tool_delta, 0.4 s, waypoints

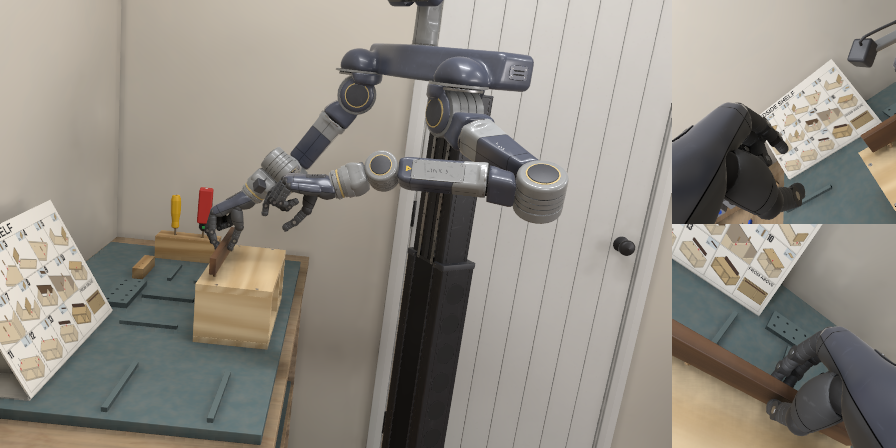R -226 468 1507, -2 100 -4, -100 -2 5, 15, tips 14 30 125, 23 59 126, 6 60 125, -10 43 56, -22 41 51. L -87 331 1287, -50 86 1, 86 50 -2, 22, tips 15 -21 124, 15 -73 125, 7 -43 74, -10 -40 66, -21 -39 59. Base. Camera 678, 3 25 97, 99 -10 0

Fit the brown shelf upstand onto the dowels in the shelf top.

R512498476502496497513t501496499i500510499m500508500r500498508l500498505 L500500500500500500501t500500500i500500500m500500500r500500500l500500500 B500500500
